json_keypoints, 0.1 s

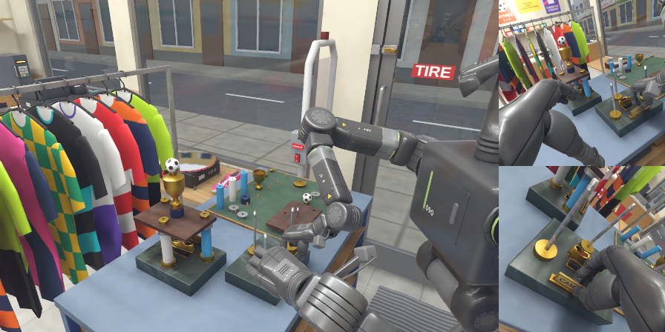R 418 -71 974, 10 -6 -99, 81 -57 12, 0, tips 15 41 123, 23 54 125, 7 54 125, -10 43 56, -22 42 51. L 475 175 1138, -10 -56 -82, -64 67 -38, 96, tips 15 12 123, 21 -106 124, 4 -106 125, -13 -107 122, -28 -104 102. Base. Camera 563 691 1606, -3 -91 -40, -100 3 0
{"right": {"points": [405.8, -63.5, 1093.3, 410.0, -64.9, 973.0, 426.2, -76.4, 975.3], "thumb": [14.9, 40.7, 123.4], "index": [23.3, 53.8, 125.1], "middle": [7.4, 53.9, 124.8], "ring": [-9.9, 43.0, 56.2], "little": [-22.0, 42.0, 50.9]}, "left": {"points": [487.3, 242.2, 1236.5, 438.4, 213.7, 1115.8, 512.2, 135.9, 1160.0], "thumb": [15.1, 12.0, 123.1], "index": [21.1, -105.7, 124.2], "middle": [4.0, -106.2, 125.3], "ring": [-12.5, -106.9, 121.5], "little": [-28.1, -104.4, 102.2]}, "base": [0.0, 0.0, 0.000]}

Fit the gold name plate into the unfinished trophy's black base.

{"right": {"points": [405.6, -63.1, 1092.3, 409.7, -64.6, 972.0, 426.0, -76.0, 974.4], "thumb": [14.9, 39.7, 123.5], "index": [23.8, 54.0, 125.0], "middle": [5.8, 54.2, 124.7], "ring": [-10.1, 43.2, 56.1], "little": [-21.3, 41.2, 51.6]}, "left": {"points": [487.2, 242.2, 1236.5, 438.4, 214.0, 1115.7, 512.1, 136.1, 1159.9]}}
